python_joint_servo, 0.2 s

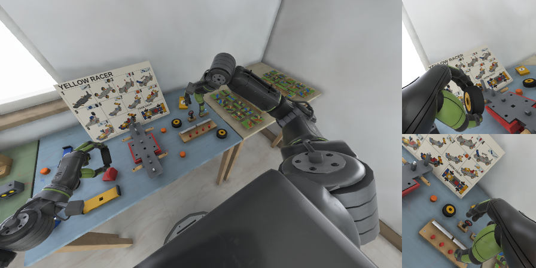R joints 47 55 -32 120 57 -87 33, 476 -252 205, 1 1 -100, 98 19 1, 66, tips 15 10 125, 23 92 127, 6 90 125, -10 41 65, -21 39 59. L joints 60 69 -89 130 -27 -31 115, 457 125 168, 47 -52 -71, -75 20 -64, 51, tips 15 -13 124, 24 -78 125, 7 -80 125, -10 -43 56, -22 -42 51. Torso joints 361. Base. Camera 86 -40 583, 53 -33 -78, -53 -85 0
right.servo_j([0.825, 0.965, -0.556, 2.091, 0.986, -1.525, 0.585])
right.gripper.move(0.066)
right.move_thumb(0.015, 0.010, 0.125)
right.move_index(0.023, 0.092, 0.127)
right.move_middle(0.006, 0.090, 0.125)
right.move_ring(-0.010, 0.041, 0.065)
right.move_little(-0.021, 0.039, 0.059)
left.servo_j([1.049, 1.198, -1.555, 2.272, -0.473, -0.539, 2.008])
left.gripper.move(0.051)
left.move_thumb(0.015, -0.013, 0.124)
left.move_index(0.024, -0.078, 0.125)
left.move_middle(0.007, -0.080, 0.125)
left.move_ring(-0.010, -0.043, 0.056)
left.move_little(-0.022, -0.042, 0.051)
torso.move(0.361)
base.move(0.000, 0.000, 0.000)

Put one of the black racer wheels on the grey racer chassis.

right.servo_j([0.823, 0.964, -0.558, 2.089, 0.983, -1.523, 0.584])
right.gripper.move(0.074)
right.move_thumb(0.015, 0.002, 0.124)
right.move_index(0.024, 0.094, 0.125)
right.move_middle(0.006, 0.092, 0.125)
right.move_ring(-0.010, 0.040, 0.066)
left.servo_j([0.764, 1.192, -1.428, 2.243, -0.972, -0.554, 2.511])
left.gripper.move(0.036)
left.move_thumb(0.017, -0.037, 0.121)
left.move_index(0.023, -0.068, 0.124)
left.move_middle(0.006, -0.070, 0.123)
left.move_ring(-0.011, -0.043, 0.056)
left.move_little(-0.021, -0.041, 0.051)
torso.move(0.362)
